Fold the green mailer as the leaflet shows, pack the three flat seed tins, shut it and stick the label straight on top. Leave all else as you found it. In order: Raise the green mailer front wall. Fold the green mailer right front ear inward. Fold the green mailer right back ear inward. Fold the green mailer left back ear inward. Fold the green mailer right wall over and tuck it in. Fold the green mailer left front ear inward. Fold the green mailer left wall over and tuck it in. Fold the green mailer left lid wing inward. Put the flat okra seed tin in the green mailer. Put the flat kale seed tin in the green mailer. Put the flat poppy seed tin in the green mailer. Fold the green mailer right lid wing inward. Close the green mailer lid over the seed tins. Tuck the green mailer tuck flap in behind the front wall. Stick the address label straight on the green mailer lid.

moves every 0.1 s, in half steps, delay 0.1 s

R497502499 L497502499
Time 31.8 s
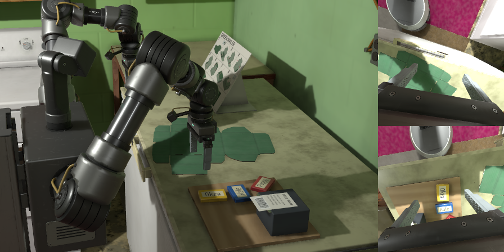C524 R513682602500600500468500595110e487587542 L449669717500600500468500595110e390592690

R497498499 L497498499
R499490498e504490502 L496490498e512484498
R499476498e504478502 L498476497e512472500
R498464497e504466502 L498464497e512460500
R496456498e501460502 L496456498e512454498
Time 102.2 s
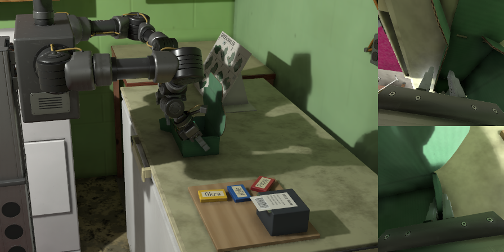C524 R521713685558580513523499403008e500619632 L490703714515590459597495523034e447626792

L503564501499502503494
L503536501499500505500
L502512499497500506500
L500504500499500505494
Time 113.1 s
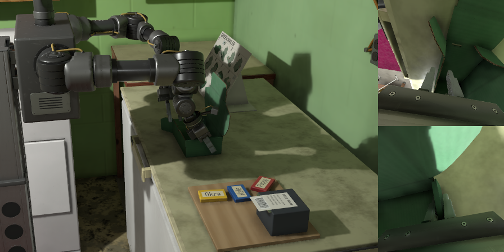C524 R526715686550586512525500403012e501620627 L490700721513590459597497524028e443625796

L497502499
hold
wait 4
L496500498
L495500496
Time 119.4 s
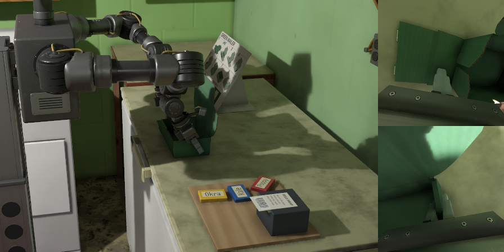C524 R515715684549586513526500403009e501620628 L484715745520595476525471408000e436627804

L493498589477500492500
L493496589477500492500
L492498590477500492500
L493498585477500492500
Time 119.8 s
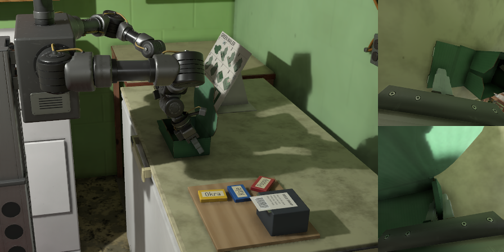C524 R515715684549586513526500403009e501620628 L483715764525588461523455414000e416630818

L494498554
hold
hold
L500502496500498500500
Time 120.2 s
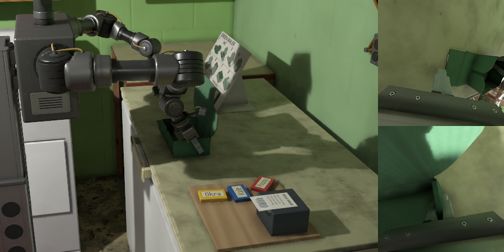C524 R515715684549586513526500403009e501620628 L482714774528584454521447418000e407631822

hold
hold
hold
hold
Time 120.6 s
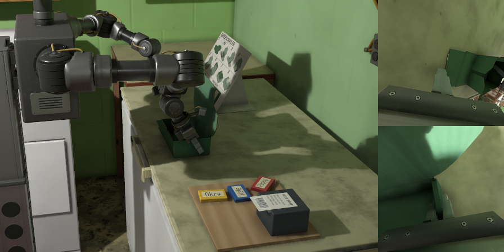C524 R515715684549586513526500403009e501620628 L482714774528584454522447418000e406631822

R496506498507500500500 L496506498
R496506498514500501500 L495508499
R497506495518500503500 L495508496e510496497
R497506495517500502500 L499506487497500499500
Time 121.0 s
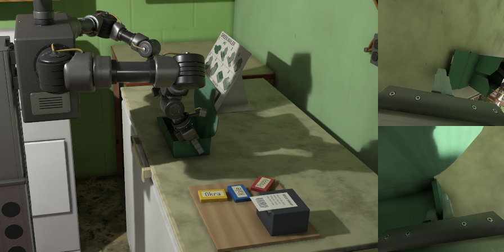C524 R515715684547586518526506404009e501621624 L482715774528584454522447418000e406631822

R498506497512500500500 L507502464489500497500
L513496442479500496500
L515486434478500494500
R497506499499500498500 L516476435482498492500
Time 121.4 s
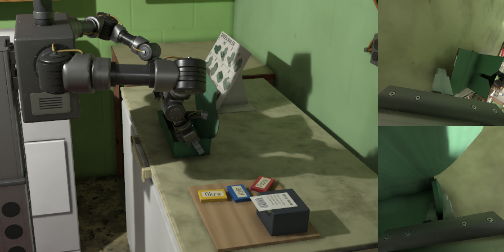C524 R515715684546586524525513404009e502622618 L484715765530579446521439423000e408633822

R497506502496500498500 L518468434488496491500
R493506511495500496500 L523466432495494491500
R493506511494500497500 L521460444502492492500
R493506511494498497500 L521450444501492490500
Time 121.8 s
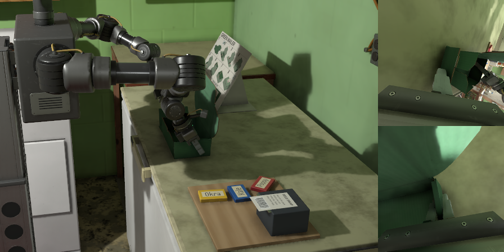C524 R516715683548586518525506403009e502621622 L488708754536573442520434428000e409635821

R493506508495498496500 L519454445501494490500e532480488
R493506508495498496500 L523460440503494494500e541480483
L524472438512494498500
L524480438525496499540
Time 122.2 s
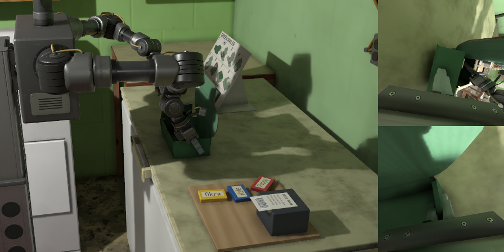C524 R515715683549586512525499403009e501621628 L492699742542573446520434427000e414632819

L522482437544496505500
L517482444558494508540
L512488468557496507540
L503502494547498505536
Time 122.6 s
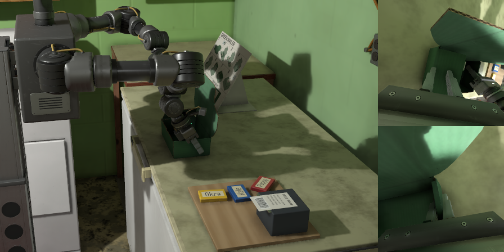C524 R515715684549586512525500403009e501621628 L496695731540587472525461411033e435622805

L497512511540498505500
L495516512536498507500
L498520504537500509500e553470416
L501524495533500509500e551472411
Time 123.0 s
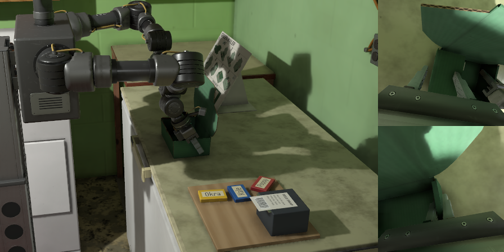C524 R515715684549586513526499403009e501621628 L495697731536593498527487404062e449614789

L501526495521500504500e534480434
L499526498510500501500e518490462
L498526501510500501500e515496466
L497528499515500505496e521496449
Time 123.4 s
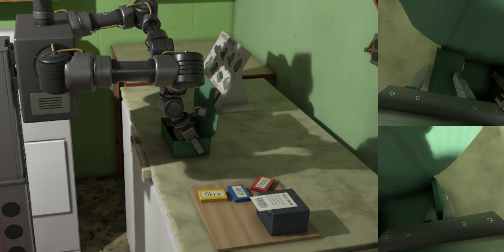C524 R515715684549586513526500403009e501621628 L496702730533594510527501404062e457609776

L499530498520500507500
L498536501523500508492e523504436
L496538509522500506500
L494538513519500505496
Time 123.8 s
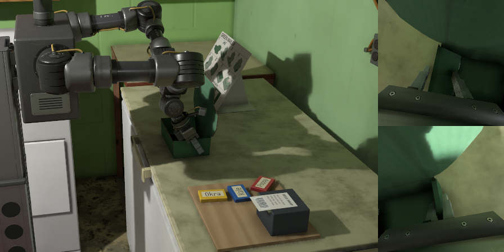C524 R515715684549586513526500403009e501621628 L496708731529593523526516405054e461610764

L494536510512500505500
L496530509506500503492
L496520509500500500500
L494510510494500497482
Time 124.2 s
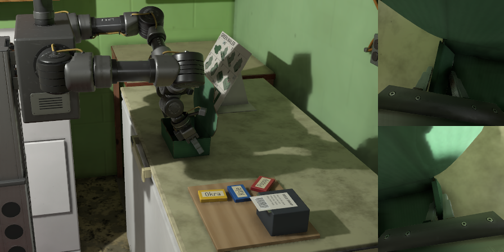C524 R515715684549586513526500403009e501621628 L495714732527591530526523406042e463614757

L494508513486500496500
L495508512481498495490
L496510505478498494490
L499508503477500492490
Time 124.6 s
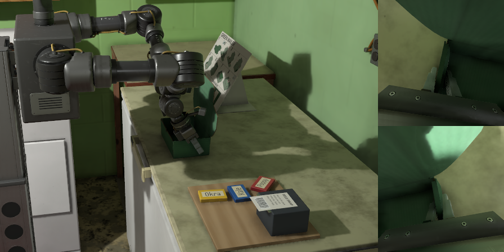C524 R515715684549586513526500403009e501621628 L495714733530593518526510404017e461615766

L500506500484500496492
L499506503495500499494
L498506501500498500495
hold
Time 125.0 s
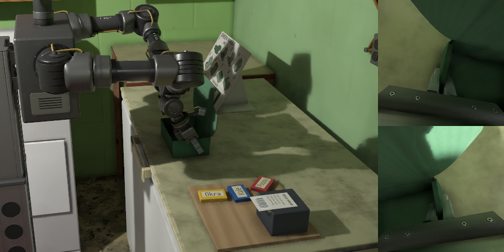C524 R515715684549586513526500403009e501621628 L495714733533594509526500403008e457616776

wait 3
R500510500 L498504501500500500510
R500514500 L501500502502502499505
L506500503502502492500
L515498505504502484500
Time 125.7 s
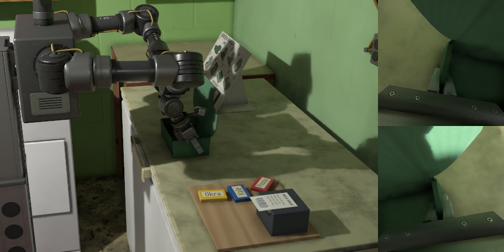C524 R515715684549586513526500403009e501621628 L495714733533594509526500403011e457616776

L523498508505500481500
L529496511506500478500e506498494
L532496512507500475500
L532498512507500475500
